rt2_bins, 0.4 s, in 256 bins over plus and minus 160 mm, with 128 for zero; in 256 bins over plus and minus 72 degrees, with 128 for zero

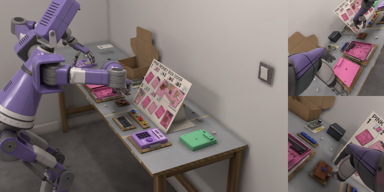R 523 -20 76, 0 0 -100, 100 7 0, 13, tips 15 27 124, 15 66 125, 6 43 74, -10 40 66. L 401 337 171, 0 0 -100, -90 43 0, 96, tips 15 12 123, 21 -106 124, 4 -106 125, -13 -107 122. Base. Camera -335 -2033 1122, 40 81 -44, 90 -44 0

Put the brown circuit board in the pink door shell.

0 127 133 121 128 128 128 220 128 128 128 128 128 128 128 128 128 128 128 128 128 128 128 128 128 128 0 128 128 128 128 128 128 128 128 128 128 128 128 128 128 128
